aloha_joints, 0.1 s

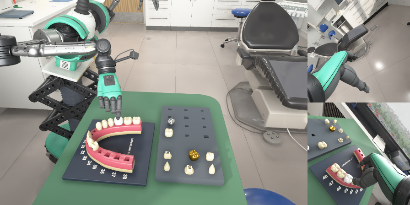R joints 86 116 -64 128 64 -86 87, 377 -539 120, -1 -1 -100, 32 -95 0, 22, tips 15 21 124, 15 73 125, 6 43 74, -10 40 66, -22 39 60. L joints 8 75 60 118 87 -105 16, 410 437 276, 0 -1 -100, -100 0 0, 96, tips 15 12 123, 21 -106 124, 4 -106 125, -13 -107 122, -28 -104 102. Torso joints 114. Base. Camera 547 -1177 584, -5 83 -55, 100 6 -1
[0.148, 1.318, 1.040, 2.065, 1.516, -1.834, 0.285, 1.00, 0.015, 0.012, 0.123, 0.021, -0.106, 0.124, 0.004, -0.106, 0.125, -0.013, -0.107, 0.122, -0.028, -0.104, 0.102, 1.496, 2.033, -1.125, 2.234, 1.117, -1.502, 1.517, 0.23, 0.015, 0.021, 0.124, 0.015, 0.073, 0.125, 0.006, 0.043, 0.074, -0.010, 0.040, 0.066, -0.022, 0.039, 0.060, 0.114, 0.000, 0.000, 0.000]

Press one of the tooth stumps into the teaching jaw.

[0.147, 1.319, 1.038, 2.063, 1.516, -1.832, 0.285, 1.00, 0.015, 0.012, 0.123, 0.021, -0.106, 0.124, 0.004, -0.106, 0.125, -0.013, -0.107, 0.122, -0.028, -0.104, 0.102, 1.495, 2.030, -1.125, 2.233, 1.115, -1.504, 1.518, 0.23, 0.015, 0.021, 0.125, 0.015, 0.072, 0.125, 0.006, 0.043, 0.074, -0.010, 0.040, 0.065, -0.021, 0.039, 0.060, 0.114, -0.002, -0.003, 0.003]
